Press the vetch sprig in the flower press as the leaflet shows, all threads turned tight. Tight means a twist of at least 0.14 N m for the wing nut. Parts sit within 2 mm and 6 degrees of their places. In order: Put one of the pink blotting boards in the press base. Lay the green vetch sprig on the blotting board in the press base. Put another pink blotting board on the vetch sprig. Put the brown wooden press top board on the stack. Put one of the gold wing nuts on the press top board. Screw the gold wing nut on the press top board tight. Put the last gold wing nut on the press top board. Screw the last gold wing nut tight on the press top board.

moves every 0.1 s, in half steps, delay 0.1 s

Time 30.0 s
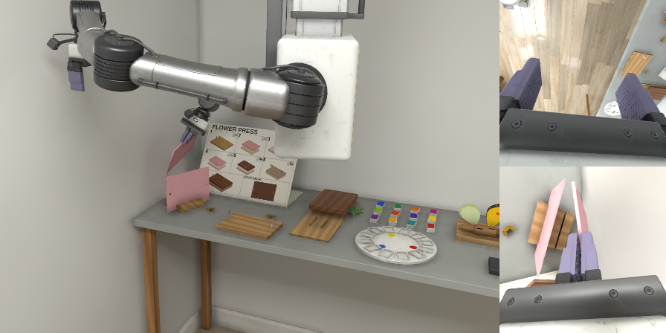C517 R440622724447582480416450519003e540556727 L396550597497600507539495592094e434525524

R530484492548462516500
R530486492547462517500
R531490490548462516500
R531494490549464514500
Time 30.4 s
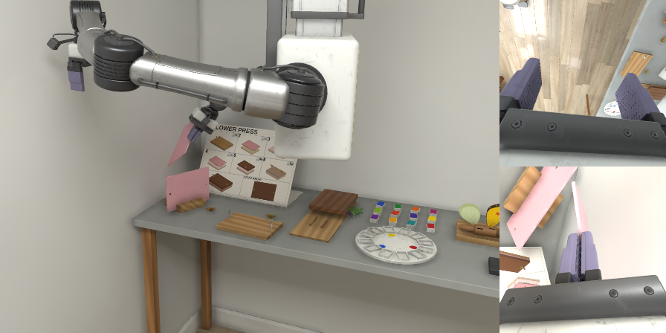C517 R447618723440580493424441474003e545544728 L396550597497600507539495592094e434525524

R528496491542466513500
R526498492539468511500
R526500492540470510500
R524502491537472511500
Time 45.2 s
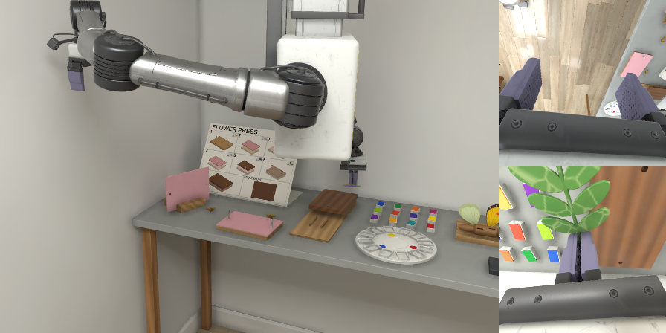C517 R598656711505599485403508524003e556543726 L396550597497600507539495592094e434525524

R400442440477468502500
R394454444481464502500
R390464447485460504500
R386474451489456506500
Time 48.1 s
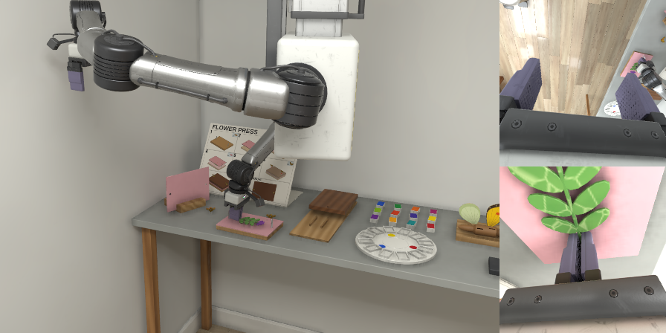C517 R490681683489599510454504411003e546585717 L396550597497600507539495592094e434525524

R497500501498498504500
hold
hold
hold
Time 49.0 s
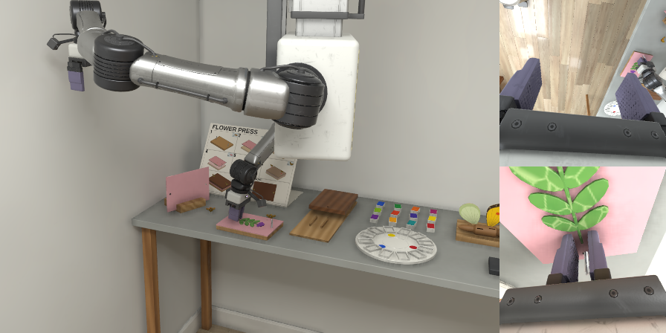C517 R490681683484598508455500411016e547583718 L396550597497600507539495592094e434525524

R500460500
R500460500
R500466500
R500476500
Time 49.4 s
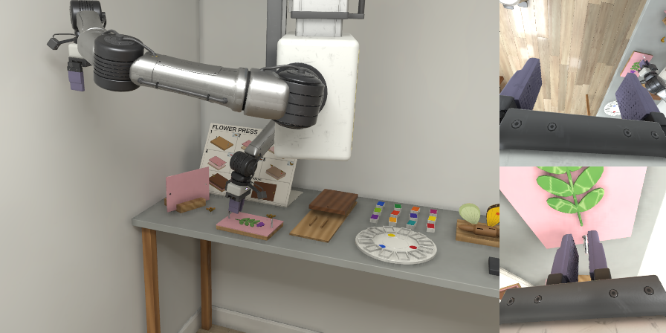C517 R490674684484598508455500411016e547577721 L396550597497600507539495592094e434525524

R500484500
R500492500
hold
hold
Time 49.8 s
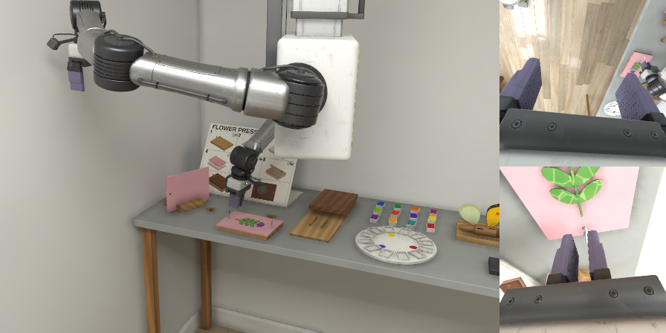C517 R490669684484598508455501411016e547574722 L396550597497600507539495592094e434525524

hold
hold
R495490506496508500508
R490478517489518499500
R482466529483528499500
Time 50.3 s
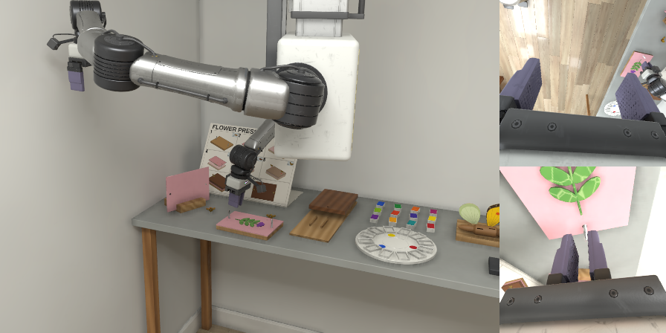C517 R489667684485599506452498413016e547573722 L396550597497600507539495592094e434525524

R478460538478538496500
R472460546473546496500
R467462551470550497500
R467464551469552496500
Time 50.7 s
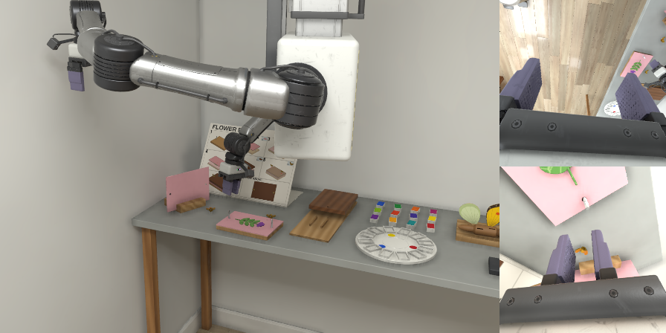C517 R484659693487599493428486432024e546563725 L396550597497600507539495592094e434525524

R467466551469552495500
R466466550469552495500
R466466550467554496500
R466466550469554496500
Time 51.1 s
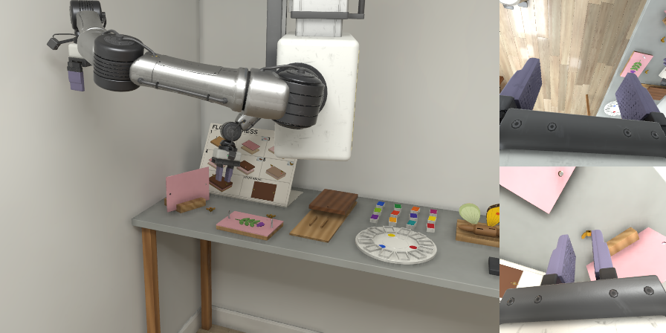C517 R477651704484596476407477470024e546555727 L396550597497600507539495592094e434525524

R465466552469552496500
R465466552469552496500
R465466552469552496500
R465466552469552496500
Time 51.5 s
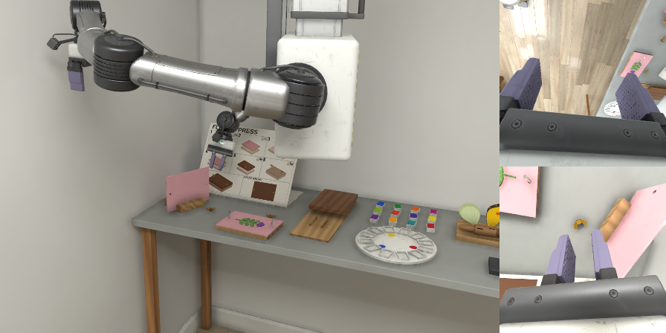C517 R469644716474589462404478514024e545553727 L396550597497600507539495592094e434525524

R465466552469552496500
R466466550469550495500
R465472546471546495500
R466488535478540496500
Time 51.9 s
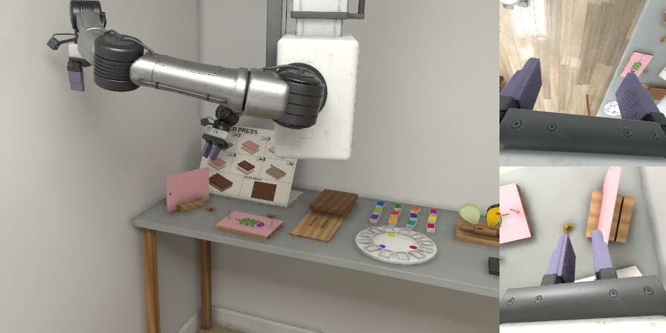C517 R462637726462581455414487549024e545554727 L396550597497600507539495592094e434525524

R467504524481532498500
R467526509487524499500
R470542497492516498500
R477540492496508500500
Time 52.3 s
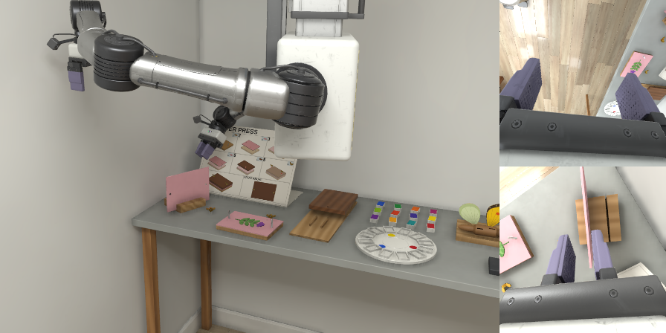C517 R454639731452575454430499571024e542562725 L396550597497600507539495592094e434525524

R485526493
R493514497
hold
hold
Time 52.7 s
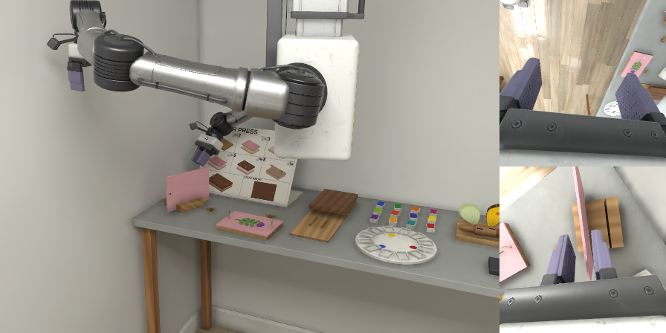C517 R451644730451574454431500573024e540570724 L396550597497600507539495592094e434525524

hold
R497506496
R493512492
R487520485499502497500
R483526483
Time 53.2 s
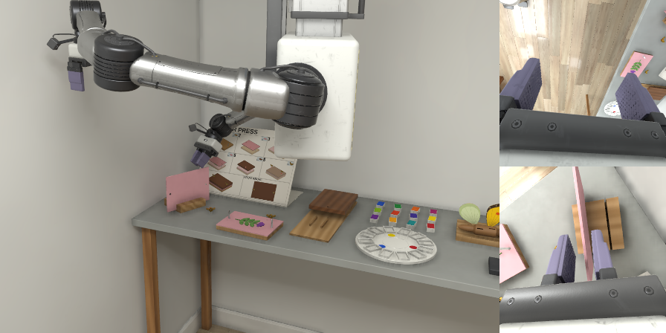C517 R450646729451574454432500573024e539571723 L396550597497600507539495592094e434525524

R483528483
R485524484
R489516490
R492510494
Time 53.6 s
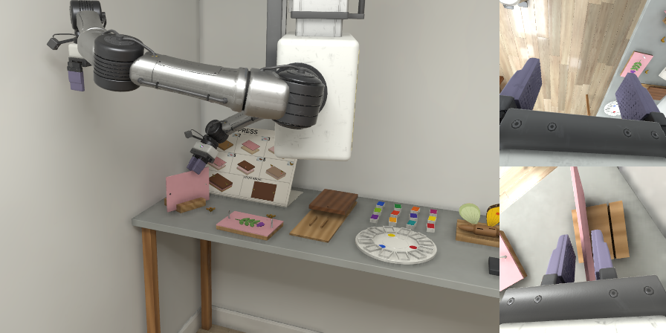C517 R447651725451575454432500573024e536576721 L396550597497600507539495592094e434525524

R497506496
hold
hold
R500500500500500500476
hold
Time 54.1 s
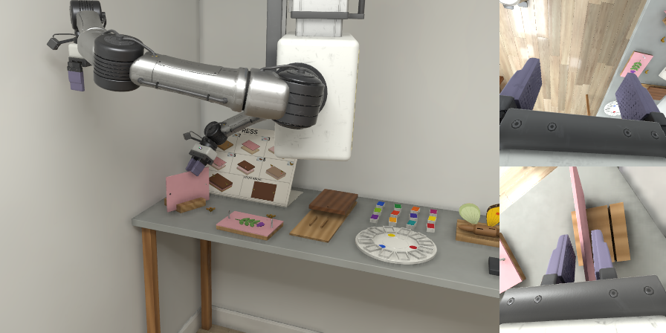C517 R446653725451575455432500573024e535578721 L396550597497600507539495592094e434525524

hold
hold
hold
hold
hold
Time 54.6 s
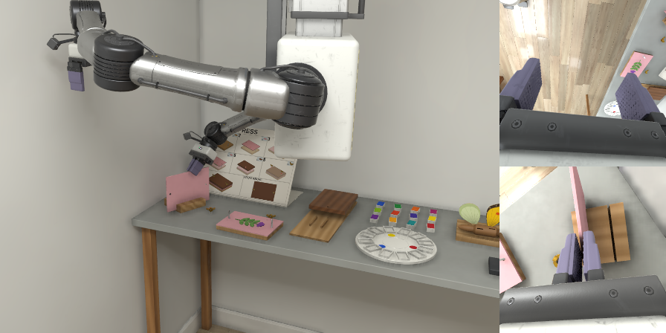C517 R446653725451575455432500573004e535578721 L396550597497600507539495592094e434525524

hold
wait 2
R500480500
R501460498
R502436496501500503500
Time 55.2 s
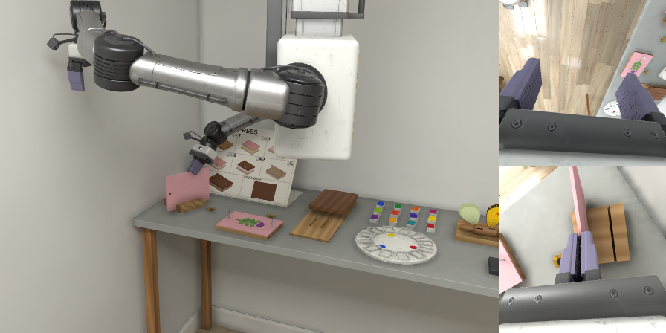C517 R446651725451575455432500573003e536576721 L396550597497600507539495592094e434525524

R500422487503500508500
R502426463509500519500
R503442442515500529500
R508462422518500537500
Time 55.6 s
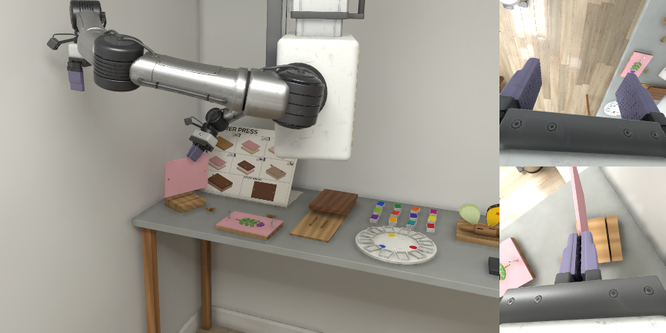C517 R446636721446572458433493573003e541563725 L396550597497600507539495592094e434525524

R507474419521502541500
R508488435518506533500
R507496457513506519500
R509502467513506515500
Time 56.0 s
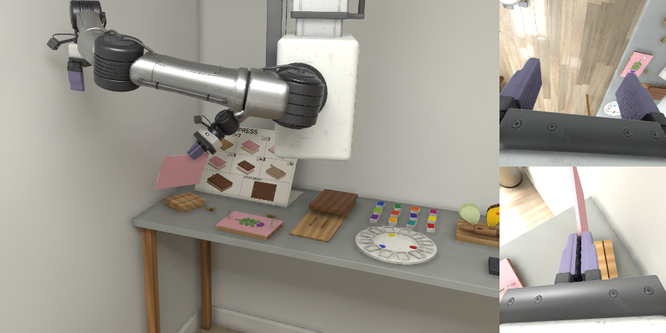C517 R448630705427561469440465572003e547553727 L396550597497600507539495592094e434525524

R513504462516512518500
R522508453518516519500
R531512444525524523500e552572478
R540516437532532526500e564604462
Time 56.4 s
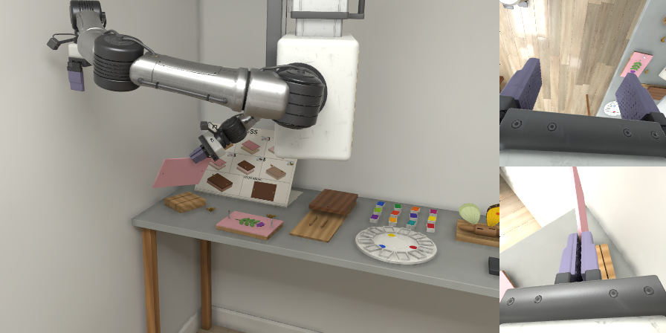C517 R451631696418554482451450571003e552558725 L396550597497600507539495592094e434525524

R551524433535540525500e566624444
R555526435536544523500
R560530437535548519500
R567536441534552512500
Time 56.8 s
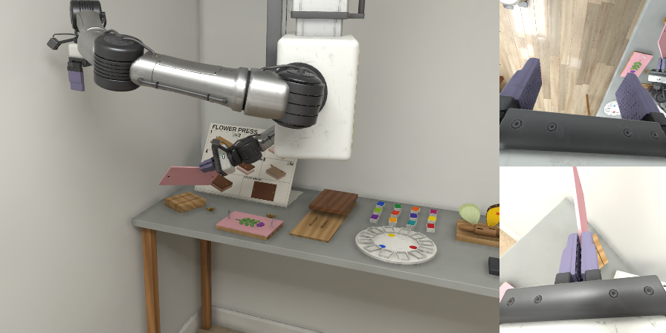C517 R461635683409538518482426564003e566584714 L396550597497600507539495592094e434525524

R571540447533554504500
R575544453530554496500
R578550459527554490500
R580554466525556485500
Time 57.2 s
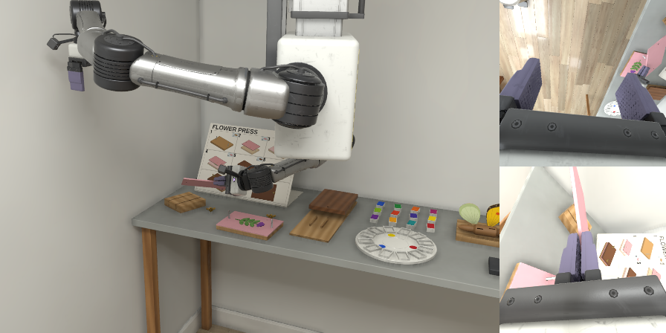C517 R475642672421526555505412548003e578610686 L396550597497600507539495592094e434525524

R578560470521554483500
R574566473519552482500e511542382
R561566478516542485500e504532396
R543562483510530489500
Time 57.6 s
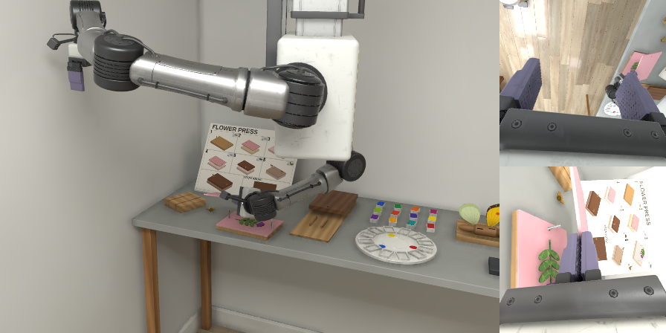C517 R494657664457519588510404526003e582622659 L396550597497600507539495592094e434525524

R525550494505516494500
R510536498503506499500
R503522499500502500500
hold
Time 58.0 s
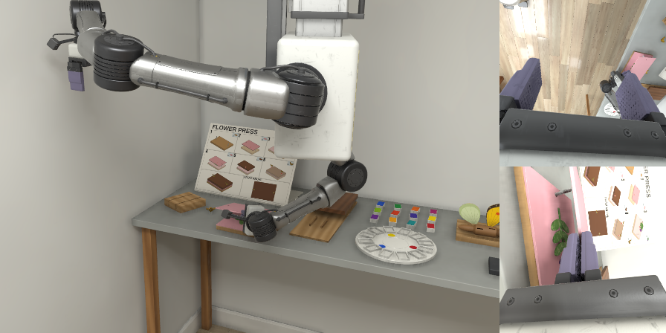C517 R500668661471516595509402519003e581626648 L396550597497600507539495592094e434525524

hold
R501500503
hold
hold
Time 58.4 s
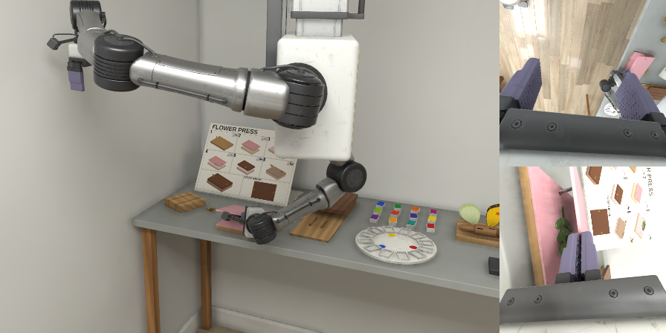C517 R500669661472516595509402520003e580626648 L396550597497600507539495592094e434525524

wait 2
R500502500502500501500
R501504503
R501508503503500499500
R500510500
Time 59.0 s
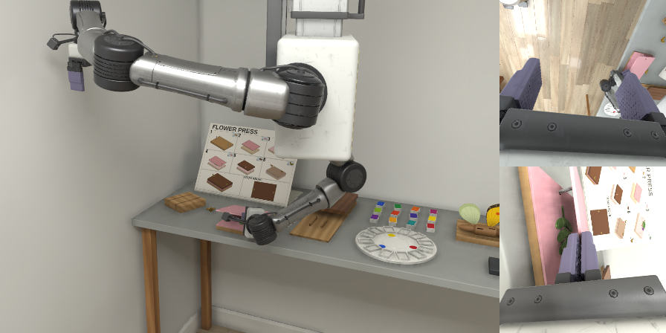C517 R500669662472516595509402519003e580626648 L396550597497600507539495592094e434525524

R499512497
R500510500
R499510502
R499512502
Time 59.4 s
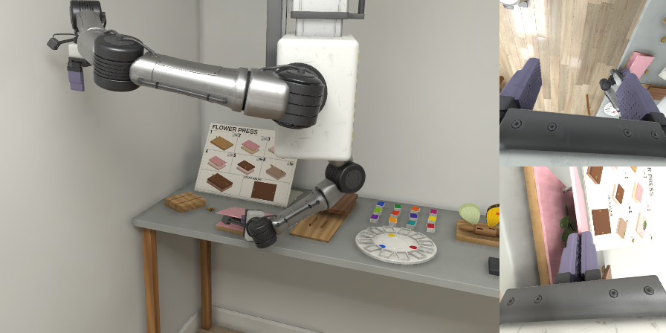C517 R501672662472515595509402518003e579626648 L396550597497600507539495592094e434525524

R500512500
R500508500
R500504500
R500502500
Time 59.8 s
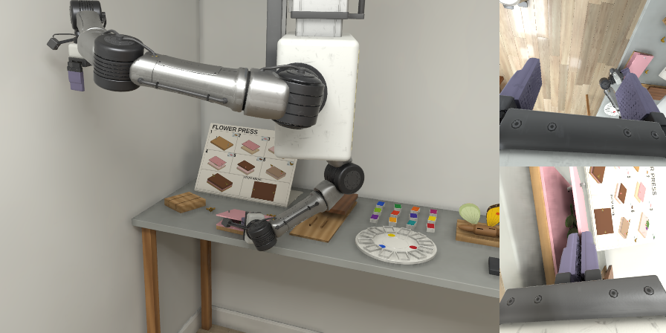C517 R500674662472515595509402518003e578627647 L396550597497600507539495592094e434525524

hold
hold
R500500500500502500526
hold
hold
